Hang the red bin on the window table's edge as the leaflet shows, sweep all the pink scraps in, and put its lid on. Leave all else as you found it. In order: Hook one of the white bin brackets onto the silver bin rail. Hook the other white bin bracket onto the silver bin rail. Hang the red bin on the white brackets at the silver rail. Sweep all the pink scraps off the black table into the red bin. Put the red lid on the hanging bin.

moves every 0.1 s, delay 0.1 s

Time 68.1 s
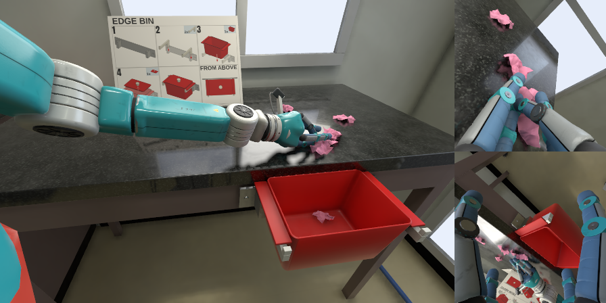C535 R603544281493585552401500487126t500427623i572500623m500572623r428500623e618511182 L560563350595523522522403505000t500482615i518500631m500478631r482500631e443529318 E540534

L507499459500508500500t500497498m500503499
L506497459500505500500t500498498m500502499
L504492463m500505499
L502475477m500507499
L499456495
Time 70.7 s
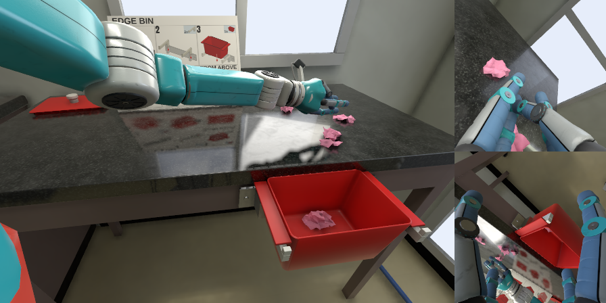C535 R603544281493585552401500487126t500427623i572500623m500572623r428500623e618511182 L575551375594522527521403507000t500480613i518500631m500475631r482500631e467519322 E540534

Lm500503500
L499497499m500503500
hold
Lm500503499
L499500499
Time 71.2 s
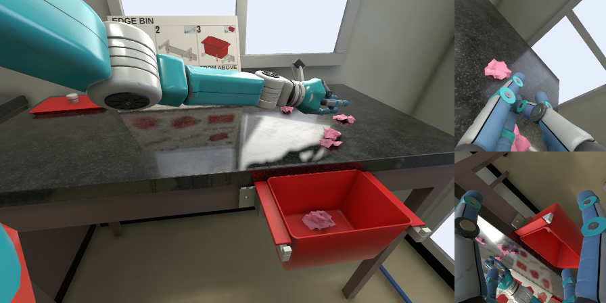C535 R603544281493585552401500487126t500427623i572500623m500572623r428500623e618511182 L575551375594522527521403506000t500480613i518500631m500475631r482500631e467519322 E540534

L499506498
L499513496500501500500m500503500
L498520495500503500500t500498498
L498524496
L499520497500501500500
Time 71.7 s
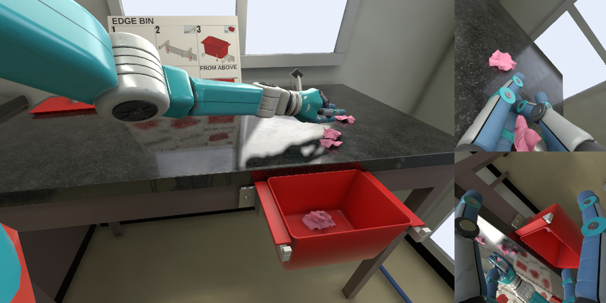C535 R603544281493585552401500487126t500427623i572500623m500572623r428500623e618511182 L574558373594522525522403506000t500480612i518500631m500474632r482500631e469522318 E540534

L500512495500501500500m500503499
L500503486501503500500
L501501474501506500500
L501501468500514500500m500502500
L502501467499522501500m500503499
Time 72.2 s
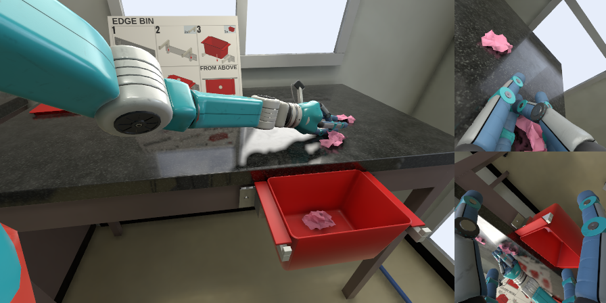C535 R603544281493585552401500487126t500427623i572500623m500572623r428500623e619511182 L575563364597522514522402503000t500481613i518500631m500476631r482500631e470525315 E540534

L499501466500525501500m500504499
L495501464500524500500t500497498m500504499
L489501462500519500500m500506499
L485501461500513500500
L482501461500507500500
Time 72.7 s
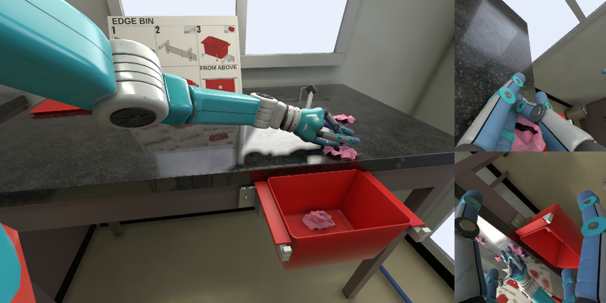C535 R603544281493585552401500487126t500427623i572500623m500572623r428500623e618511182 L572563345595523479522403495000t500481613i518500631m500477631r482500631e466525317 E540534

L480500461m500507499
L481497462499500500500
L483491467t500496497m500508499e465503503
L489473481m500504500
L495457495t500497498
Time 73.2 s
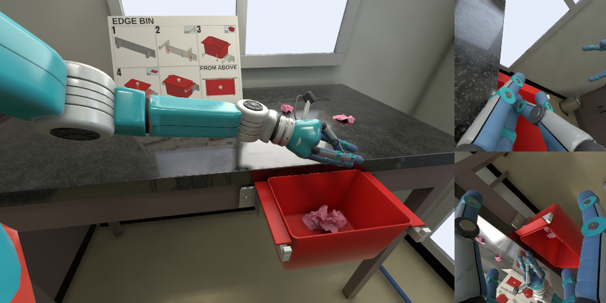C535 R603544281493585552401500487126t500427623i572500623m500572623r428500623e618511182 L564558329595523477522403495000t500481614i518500631m500474632r482500631e446528319 E540534

L498450507t500498498m500507498
L497454513t500498498
L497464512t500498498
L498476508m500502499
L499488503m500502499
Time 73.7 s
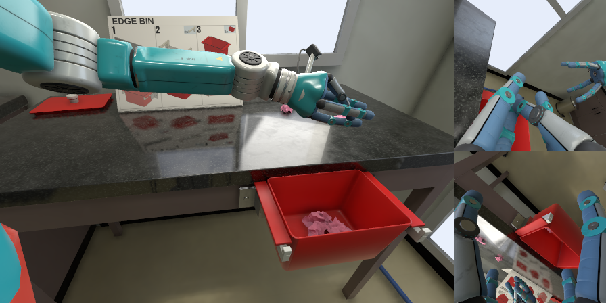C535 R603544281493585552401500487126t500427623i572500623m500572623r428500623e618511182 L563539333595523477522403495000t500481614i518500631m500476631r482500631e443515328 E540534

hold
Lt500498498
Lm500503499
Lt500499499 B501500499
Lt500499499 B508500491
L500499500m500504500 B521500476
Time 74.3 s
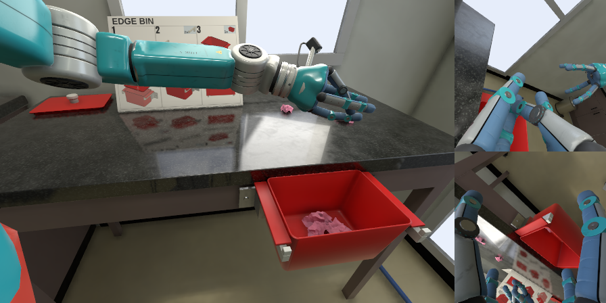C535 R603544281493585553401500487126t500427623i572500623m500572623r428500623e619511183 L563537334595522477522403495000t500480613i518500631m500476630r482500631e443514330 E540534

R502500501 Lt500498499 B535499457
R504501501 L504501502 B546498443
L503500500500501500500t500499499m500503499 B553497434
R500499499 Lt500500499 B556494434
B555493442
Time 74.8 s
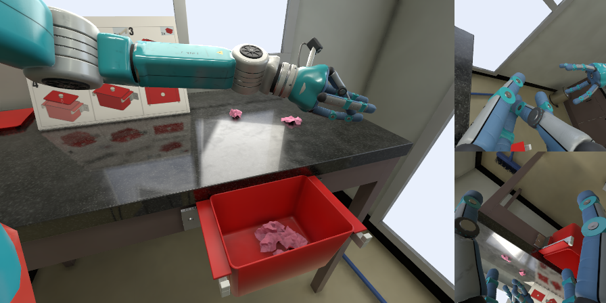C535 R603544280493585552401500487126t500427623i572500623m500572623r428500623e618511183 L563537334595522476522403495000t500480613i518500631m500475631r482500631e438514325 E540534

Lt500498499 B549492457
Lt500497498m500503500 B539490476
R497497499 L497497499t500498498 B525489495
R497497499 L496496498t500499499
Lt500499499
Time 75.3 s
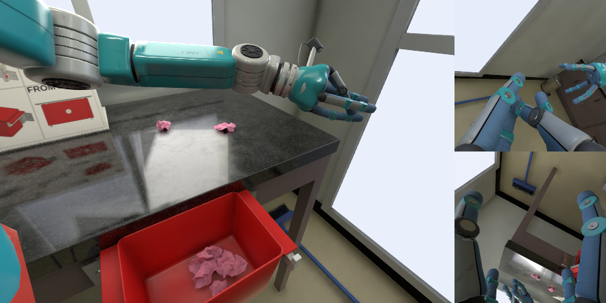C535 R603544280493585552401500487126t500427623i572500623m500572623r428500623e617511180 L563537334594523476522403495000t500480613i518500631m500475631r482500631e442514328 E540534

Lt500498498
hold
hold
Lm500503499
hold
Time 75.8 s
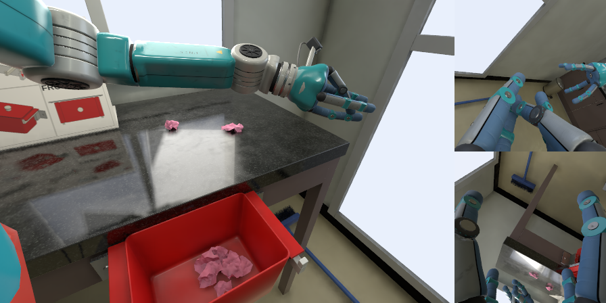C535 R603544281493585552401500487126t500427623i572500623m500572623r428500623e618511182 L563537334595522476522403495000t500480613i518500631m500475631r482500631e443514329 E540534

hold
Lm500503499
Lm500504499
L498499501 B500500500
L493500506500498500500t500498498
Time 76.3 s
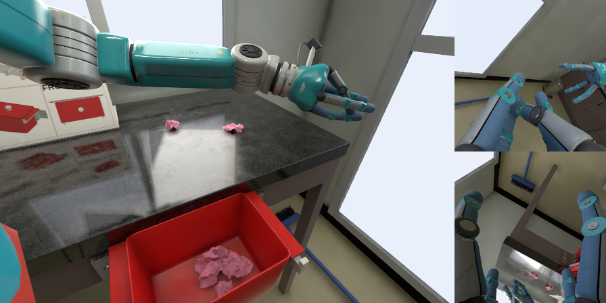C535 R603544281493585552401500487126t500427623i572500623m500572623r428500623e619511182 L563537334595522476522403495000t500480612i518500631m500476630r482500631e443514330 E540534

L487503514500496500500
L474505525500493500500
L464507534500491500500
L460510543500489500500
L460511545500488500500
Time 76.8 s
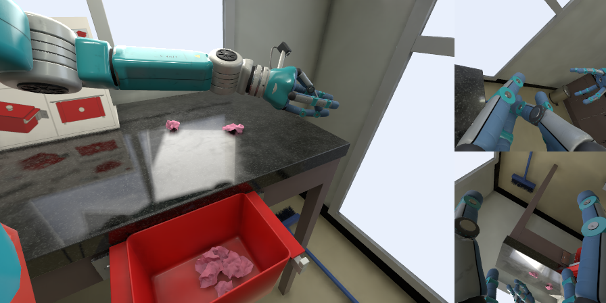C535 R603544281493585552401500487126t500427623i572500623m500572623r428500623e619511182 L551540347597523487522403497000t500479612i518500631m500476630r482500631e435515328 E540534

R500499499 L459511545500488500500
L457510544500488500500
L457510545500488500500
L459511545500488500500
L461511543500488499500
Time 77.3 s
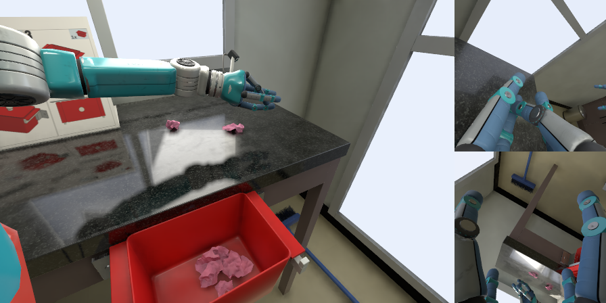C535 R603544281493585552401500487126t500427623i572500623m500572623r428500623e618511182 L526547375597523511523403503000t500479612i518500631m500476630r482500631e421519323 E540534

L464509538500489499500
L473506528500492500500
L484503517500495500500
L493500507
hold
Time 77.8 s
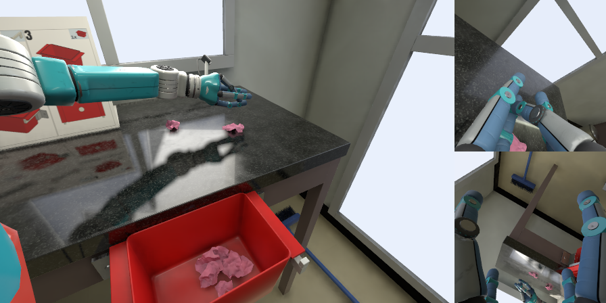C535 R603544281493585552401500487126t500427623i572500623m500572623r428500623e618511182 L514551389595522523521403506000t500479612i518500631m500476630r482500631e420521321 E540534

hold
L501505498
L501514497
L502522497
L502525497
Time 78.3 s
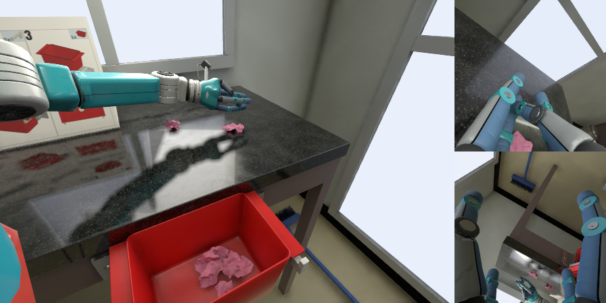C535 R603544281493585552401500487126t500427623i572500623m500572623r428500623e618511182 L514555388595522523521403506000t500479612i518500631m500476630r482500631e421522320 E540534

L501519497
L500511496t500499499
R499498500 L501504484500502500500
L504503470500505501500
L506502462500512501500m500503499
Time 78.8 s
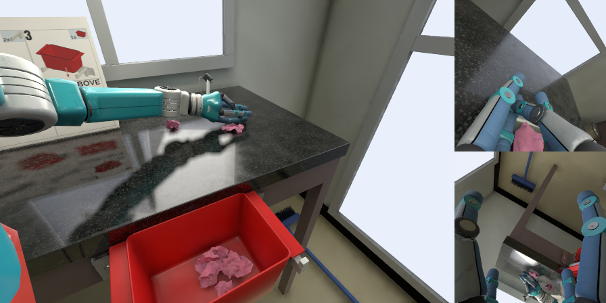C535 R603544281493585552401500487126t500427623i572500623m500572623r428500623e618511182 L515562382595522520522403505000t500480613i518500631m500477630r482500631e423527317 E540534

L506502458500518500500m500503499
L504502457500520500500m500504499
L501502456500520500500m500504499
L497502456499520500500t500499498m500505499
L493502456499518500500
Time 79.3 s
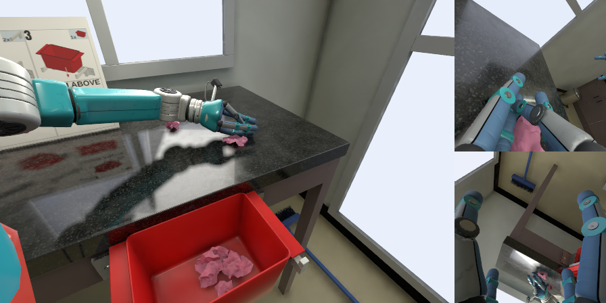C535 R603544281493585552401500487126t500427623i572500623m500572623r428500623e618511182 L517562362597523491523403497000t500481613i518500631m500478630r482500631e420527316 E540534

L490502457500515500500m500505499e485498495
L488502457500512500500m500505499e482498493
L485502458499509500500m500506499e478499489
L483502458499507500500m500506498
L481501458
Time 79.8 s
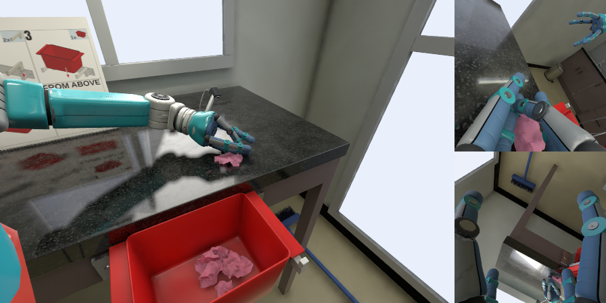C535 R603544281493585552401500487126t500427623i572500623m500572623r428500623e618511182 L511563338592523468522403492000t500482613i518500631m500479630r482500631e409525312 E540534

L481501458t500498498m500506498
L480502458499497500500m500507498
L480502458499494499500
L480502458499493499500m500508498
L481502458499493500500m500508498
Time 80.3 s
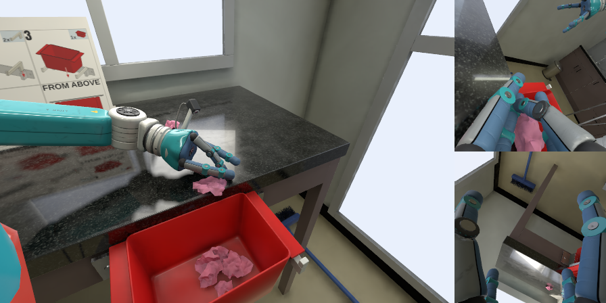C535 R603544281493585552401500487126t500427623i572500623m500572623r428500623e618511182 L501562317594523474522403493000t500483614i518500631m500480630r482500631e392524298 E540534

L483502457499495500500t500498497m500509497
L485500458m500510497
L488490466m500511497
L491478477m500512497
L492470498500497499500m500501500
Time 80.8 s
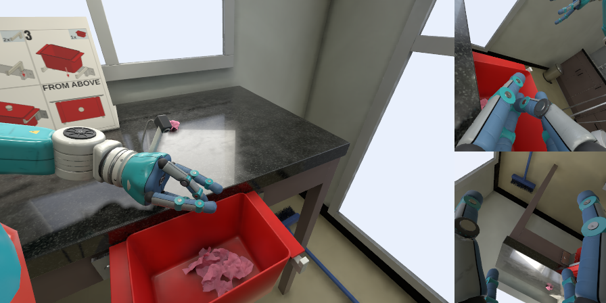C535 R603544281493585552401500487126t500427623i572500623m500572623r428500623e618511182 L495560300595523478522403495000t500484613i518500631m500480630r482500631e383521288 E540534

L490471517500492500500m500498500
L485482537499487500500m500497500e489486496
L481493550499483499500t500498497m500498500e493496490
L479498556500481499500
L478499556500481500500t500498498
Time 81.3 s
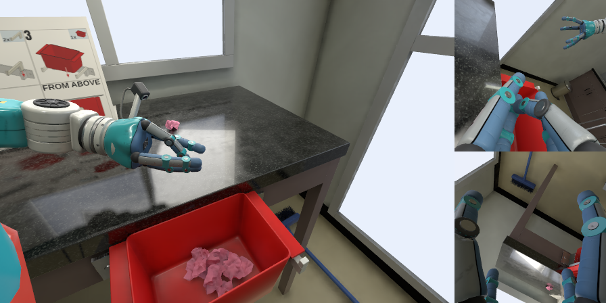C535 R603544281493585552401500487126t500427623i572500623m500572623r428500623e618511182 L486551320597522502522403501000t500482611i518500631m500476631r482500631e376513285 E540534

L478499556500481500500
L479499556500480500500
L480499557500480500500t500497498
L480499557500480500500t500497497
L479499556500481500500m500501501
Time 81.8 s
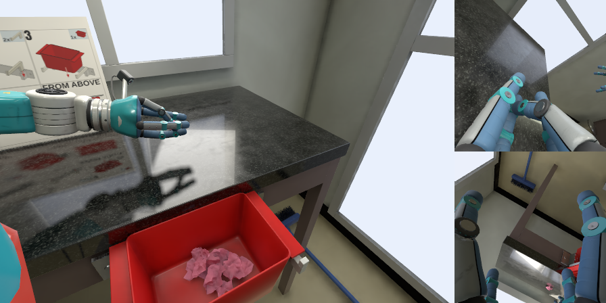C535 R603544281493585552401500487126t500427623i572500623m500572623r428500623e618511182 L475551352590523537521403509000t500480610i518500631m500475631r482500631e377515285 E540534

L479499556500481500500t500498498
L479498557501480500500
L480499556500480500500m500502500
L481499553500482499500m500502500
L482499549500483500500m500504500
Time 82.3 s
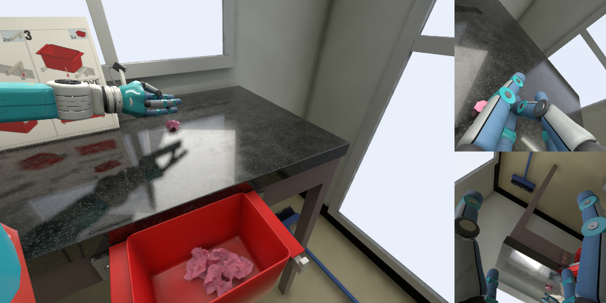C535 R603544281493585552401500487126t500427623i572500623m500572623r428500623e618511182 L463551383572522565516403515000t500480610i518500631m500472632r482500631e383518293 E540534

L487499536500487500500
L492498522500492500500m500507499
L496499510500496500500
hold
L499499499m500504499
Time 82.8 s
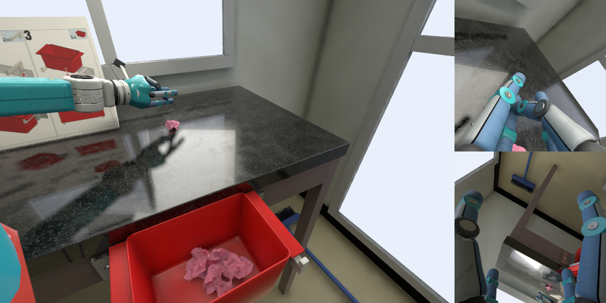C535 R603544281493585552401500487126t500427623i572500623m500572623r428500623e618511182 L459551395563522575514403517000t500480611i518500631m500474632r482500631e387519297 E540534

Lt500498498
Lm500502499
Lm500504499
L500502500
L501509500500499500500m500505499
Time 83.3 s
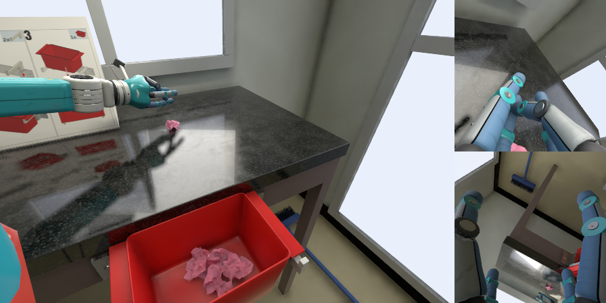C535 R603544281493585552401500487126t500427623i572500623m500572623r428500623e618511182 L459552395563523575514403517000t500480610i518500631m500475631r482500631e387519297 E540534

L502517500500498500500m500505499
L503524500500498500500m500505499
L502523500500498500500m500505499
L501516500m500505499
L505508493500501500500
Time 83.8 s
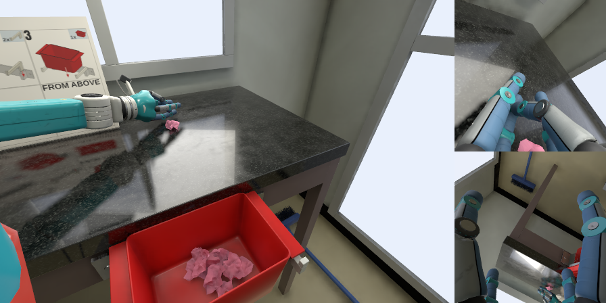C535 R603544281493585552401500487126t500427623i572500623m500572623r428500623e618511182 L460562395560523576514403518000t500480610i518500631m500476631r482500631e393527295 E540534

L514502483500503500500m500505499
L521501473500507500500t500499499m500505499
L525501469500512500500t500499498
L526501467500516500500m500505499
L525501466500518500500t500499498
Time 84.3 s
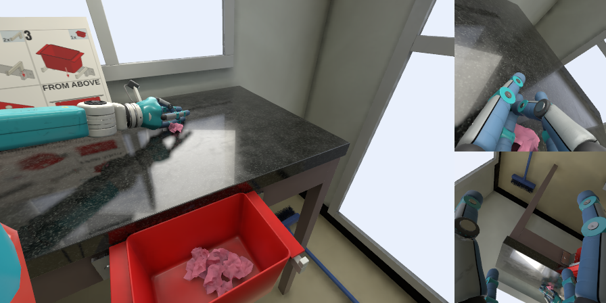C535 R603544281493585552401500487126t500427623i572500623m500572623r428500623e618511182 L471563382572523566517403515000t500481610i518500631m500478631r482500631e392529292 E540534

L523501464500518500500m500505499e495496498
L521501462500517500500t500499499
L520500461500516500500m500505498
L518500460500515499500
L516501459500514499500t500499499m500506498
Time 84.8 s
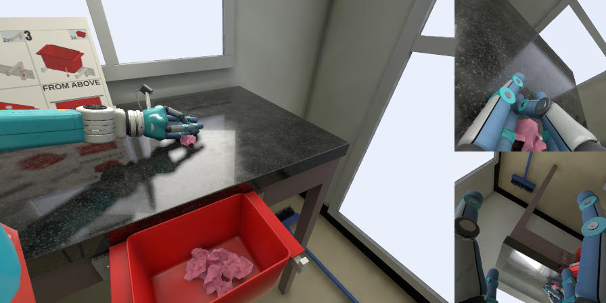C535 R603544281493585552401500487126t500427623i572500623m500572623r428500623e618511182 L483563362588522542521403509000t500482611i518500631m500480630r482500631e389526290 E540534

L514501459499512500500m500506498
L513502458499510500500
L512502457500509500500
L511502456500507499500t500499499
L509502456499505499500
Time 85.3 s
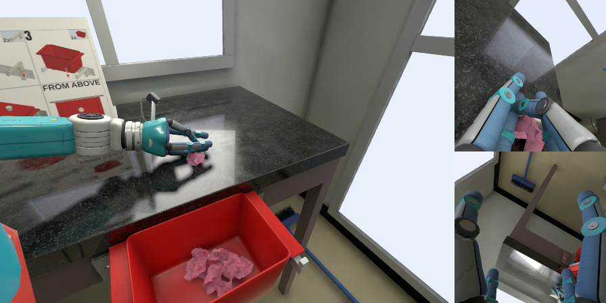C535 R603544281493585552401500487126t500427623i572500623m500572623r428500623e618511182 L490563341594523526522403505000t500482611i518500631m500480630r482500631e386525286 E540534

L510502456t500500499
L510502456499502500500m500505498
L510502455
L510502456499499499500t500499498
L510501456t500499499m500504498
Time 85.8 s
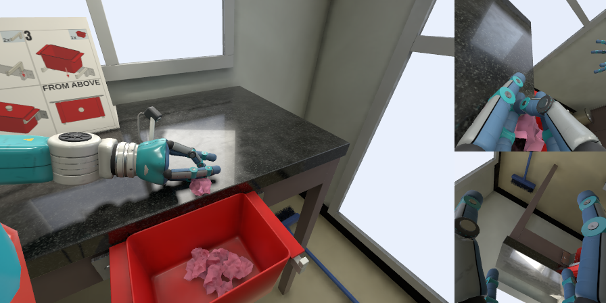C535 R603544281493585552401500487126t500427623i572500623m500572623r428500623e618511182 L495563321595523522523403505000t500483611i518500631m500482629r482500631e383525280 E540534

L510500457t500497498m500506498
L508487467t500496498m500508498
L504467484t500496499m500510499
L499452500m500502500
R500499500 L494450509t500496498m500499499
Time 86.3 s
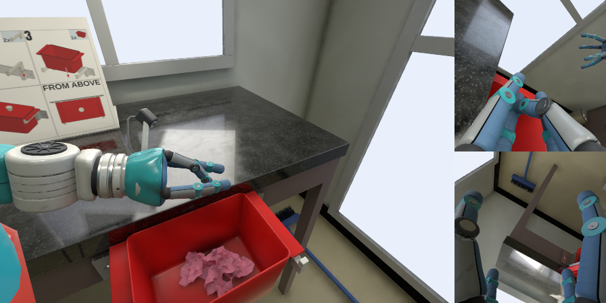C535 R603544281493585552401500487126t500427623i572500623m500572623r428500623e618511182 L498554306594523524522403506000t500482612i518500631m500479631r482500631e380522280 E540534

L493457511t500497498m500498499
L495469509t500498498m500504498
L497482506m500501500
L499492503
L499497500t500499499m500501500
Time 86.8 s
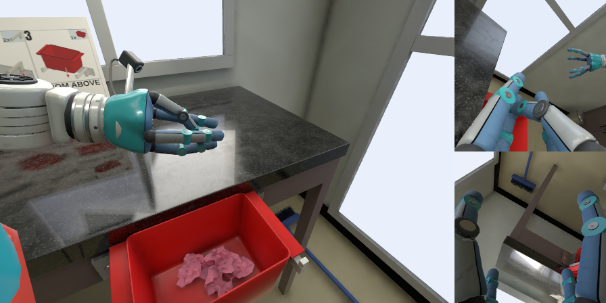C535 R603544281493585552401500487126t500427623i572500623m500572623r428500623e618511182 L496537311595523523522403506000t500480610i518500631m500476630r482500631e376505293 E540534

hold
Lm500503500
B496500497
B486500487
B472501471
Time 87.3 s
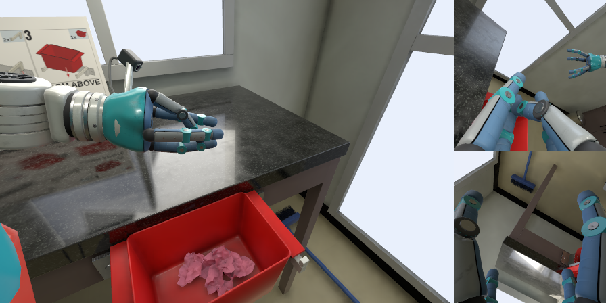C535 R603545281493585552401500487126t500427623i572500623m500572623r428500623e618511181 L495537311594523523522403506000t500480610i518500631m500476631r482500631e375505292 E540534

L498498496 B459501457
R498497496 B450500448
B444500439
R501499499 L501499500500501500500 B442500432
B445500432
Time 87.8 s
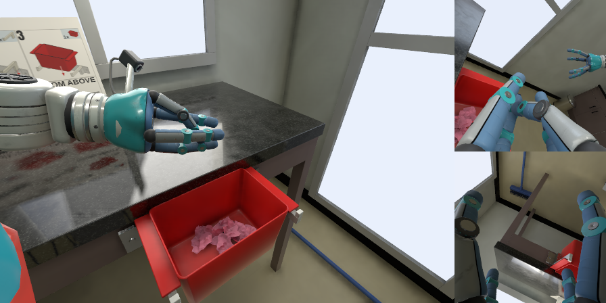C535 R603544280493585552401500487126t500427623i572500623m500572623r428500623e618511182 L496537311595522523522403506000t500480610i518500631m500476631r482500631e376506293 E540534

B452499436
B462498442
B476498454
R501500502 L500500502 B489498471
R501501503 B492499495
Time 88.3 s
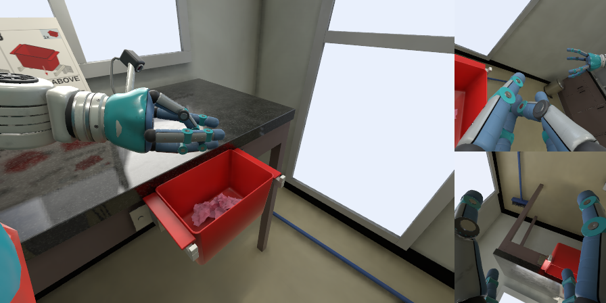C535 R603544280493585553401500487126t500427623i572500623m500572623r428500623e619511182 L496537311595522523522402505000t500480610i518500631m500476631r482500631e376505294 E540534

R500500503 B485499520
L497498498 B478499540
R495496497 L495497495501499500500 B472500550
L498498499 B468502560
R500500502 B466501570
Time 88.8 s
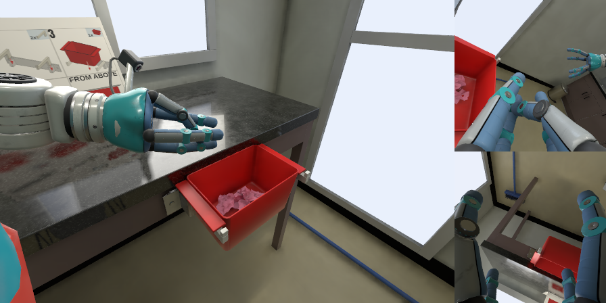C535 R603544281493585552401500487126t500427623i572500623m500572623r428500623e619511181 L496537311595523524522403505000t500480610i518500631m500476631r482500631e379505297 E540534

R499498500 B467502574
Lt500498499 B470504569
B474505564
B481505556
Lt500499499 B490506541
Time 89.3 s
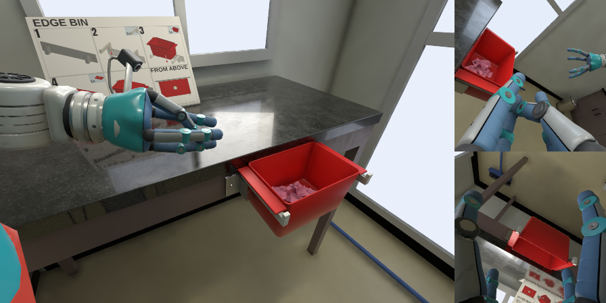C535 R603544281493585552401500487126t500427623i572500623m500572623r428500623e619511183 L495537311595522524522403505000t500480611i518500631m500475631r482500631e376505293 E540534

hold
R502500501
R502499498 L502499500
Lm500503499
hold
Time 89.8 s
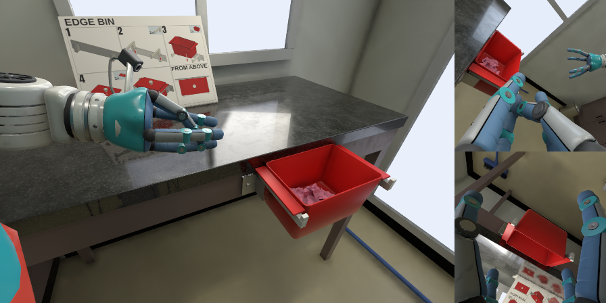C535 R603544281493585552401500487126t500427623i572500623m500572623r428500623e618511182 L496537311595523524522403505000t500480611i518500631m500475631r482500631e376505293 E540534

hold
hold
hold
hold
R499499500
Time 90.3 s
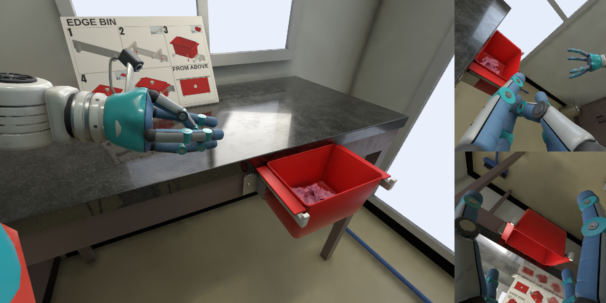C535 R603544281493585552401500487126t500427623i572500623m500572623r428500623e619511182 L496537311595523524522403505000t500480611i518500631m500476631r482500631e376505293 E540534

R500499500 Lt500503502i503500500m500499500r497500500 B500500500
Lt500524514i517500501m500486501r483500501
Lt500551521i537500499m500466499r464500499
Lt500574515i548500494m500455494r453500494
Lt500573499i541500491m500462491r459500491
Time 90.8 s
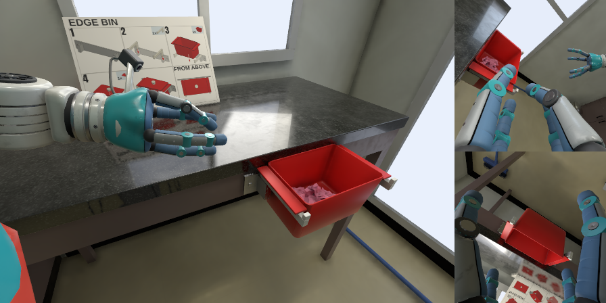C535 R603544281493585552401500487126t500427623i572500623m500572623r428500623e619511182 L496537311595523524522403505045t500514629i540500632m500456632r461500632e376505293 E540534

Lt500547492
Li512500495m500490495
Lr495500498
Lm500499499
L496499503500498500500t500492500i492500500m500508500r508500500
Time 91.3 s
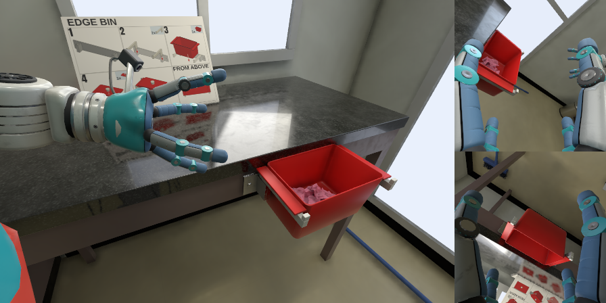C535 R603544281493585552401500487126t500427623i572500623m500572623r428500623e618511182 L496537311595523524522403505126t500574624i572500623m500426623r427500623e376505293 E540534

L490500508500494501500t500488500i488500500m500512500r512500500
L480503517500487503500t500489499i489500500m500512500r511500500
L469505527500480505500t500492498i490500499m500510499r510500499
L459506535499474506500t500494499i489500499m500511499r510500499
L454506538499471506500t500494500i489500500m500511500r511500500
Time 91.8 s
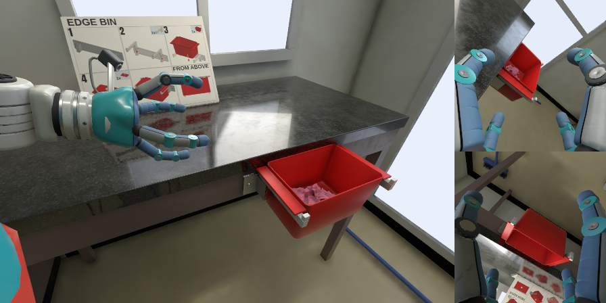C535 R603544281493585552401500487126t500427623i572500623m500572623r428500623e618511182 L483540323582529549526404513101t500558623i555500623m500444623r444500623e371501286 E540534

L452506538498471506500t500494500i488500500m500512500r512500500
L451505538497471506500t500493500i487500500m500513500r512500500
L450505537496471505500t500492500i488500500m500512500r512500500
L449505536494471504500t500492500i495500500m500505500r505500500
L448504534493471503500t500491500i495500500m500505500r505500500
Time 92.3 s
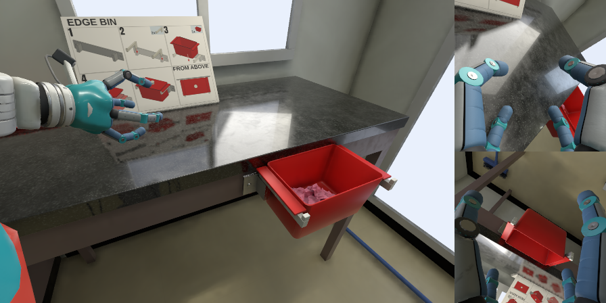C535 R603544281493585552401500487126t500427623i572500623m500572623r428500623e618511182 L458543343548539579524408531076t500549623i540500623m500459623r459500623e368496282 E540534

L447503532492471503500t500492500
L446502531491472502500t500498500i495500499m500505499r506500499e499490504
L445502529489472500500t500488498i481500495m500520495r520500495
L444502527488472499500t500498500i497500500m500503500r503500500
L443501525488472499500t500488498i488500497m500513497r513500497
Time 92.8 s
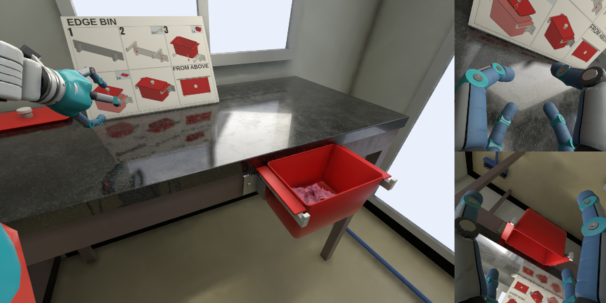C535 R603544281493585552401500487126t500427623i572500623m500572623r428500623e618511182 L424545361498556583502417556050t500535622i527500621m500472621r473500621e367488285 E540534

L442501524487473497500t500501501i509500502m500491502r491500502
L441501522486473495500
L440501520487473493500i510500502e501490505
L439501519488474491500e501495503
L438500518488476488500e501496503
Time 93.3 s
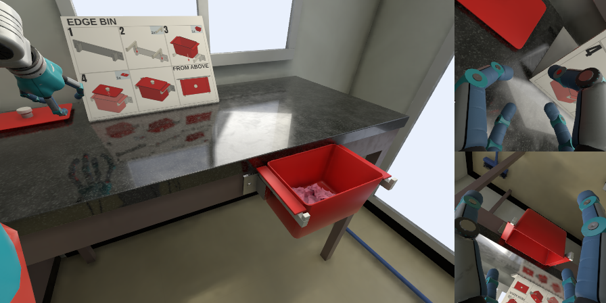C535 R603544281493585552401500487126t500427623i572500623m500572623r428500623e618511182 L391547373469576557462435566059t500536623i536500623m500464623r464500623e367481288 E540534

L438500517490477485500
L440500517493479482500
L443498517495483479500
L447497516497487478500
L457498512499490481500
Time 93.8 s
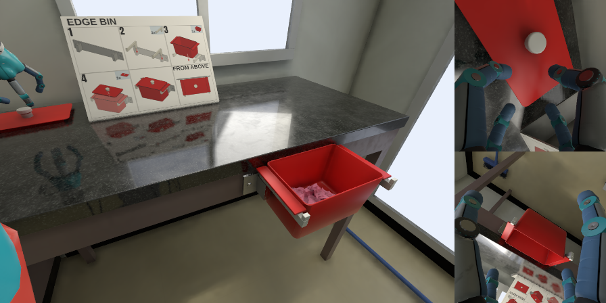C535 R603544281493585552401500487126t500427623i572500623m500572623r428500623e619511182 L360547382482591537423464553059t500536623i536500623m500464623r464500623e369483291 E540534

L470499508500493486500
L485499504501497493500
hold
hold
hold
